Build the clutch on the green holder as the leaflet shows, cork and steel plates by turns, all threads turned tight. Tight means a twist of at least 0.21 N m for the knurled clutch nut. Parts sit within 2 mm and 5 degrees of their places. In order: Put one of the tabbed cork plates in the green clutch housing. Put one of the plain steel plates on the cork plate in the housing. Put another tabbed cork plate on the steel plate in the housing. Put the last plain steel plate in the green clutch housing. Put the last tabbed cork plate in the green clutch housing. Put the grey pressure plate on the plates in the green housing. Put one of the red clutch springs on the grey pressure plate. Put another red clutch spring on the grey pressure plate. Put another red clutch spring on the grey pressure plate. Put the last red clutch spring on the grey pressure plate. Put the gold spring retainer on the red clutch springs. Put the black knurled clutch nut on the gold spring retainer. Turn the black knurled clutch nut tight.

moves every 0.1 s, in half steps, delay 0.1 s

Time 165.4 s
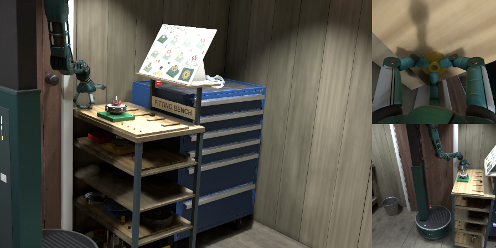C514 R376633853500600500467500406023t500481637i518510637m483510637e365561772

Rt500502497i493496495m508496495
Rt500506495i488493492m512493492
Rt500509494i486492490m514492490
Rt500508495i487493491m513493491
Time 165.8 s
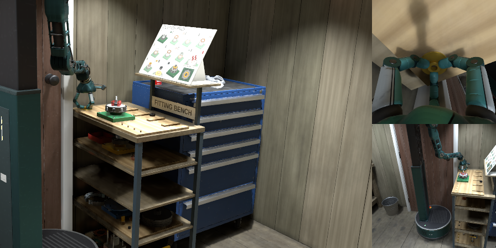C514 R376633853500600500467500406020t500481635i516509636m485509636e365561772

Ri487493492
R502496499
R508482493500504500500
R518466484500508500500
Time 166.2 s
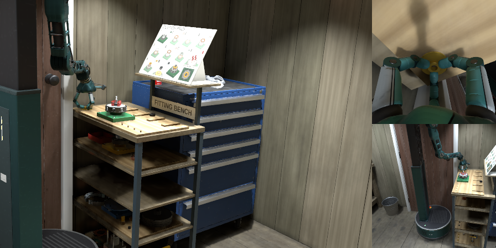C514 R377633852500600500467500406020t500481635i516509636m485509636e365561771

R536454469500516500500
R553452451498524501500
R565452441498530501500
R570450437500530500500
